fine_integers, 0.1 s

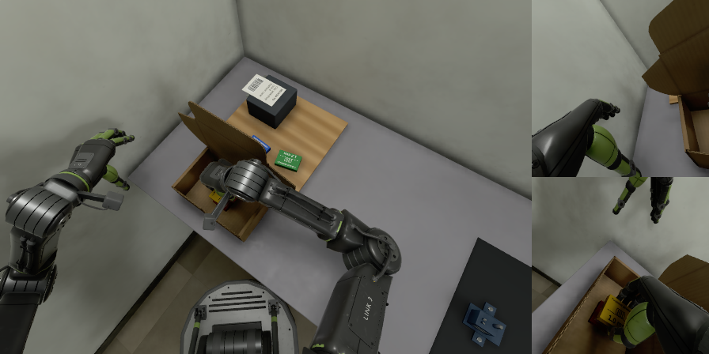R 461 -68 69, 1 0 -100, 64 77 0, 42, tips 14 16 124, 21 73 125, 4 73 125, -12 73 122, -28 90 109. L 515 136 179, 32 -2 -95, -94 11 -32, 96, tips 15 12 123, 21 -106 124, 4 -106 125, -13 -107 122, -28 -104 102. Base. Camera 223 -203 710, 39 2 -92, -7 -100 -5
46121,-6784,6855,10670,29487,43,4236,1426,1563,12429,2115,7296,12510,439,7302,12489,-1236,7315,12190,-2788,9027,10889,51540,13631,17881,-19297,21544,-3450,9600,1504,1197,12309,2111,-10565,12424,399,-10619,12530,-1256,-10690,12154,-2816,-10436,10223,0,0,0

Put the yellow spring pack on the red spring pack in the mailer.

46077,-6827,4550,10683,29474,62,2751,1515,3365,12128,2086,6391,12336,461,6699,12317,-1230,6934,12097,-2778,9039,10898,51522,13631,17899,-19293,21544,-3437,9600,1502,1196,12309,2112,-10564,12424,399,-10618,12530,-1257,-10691,12154,-2817,-10435,10223,-2,10,-1
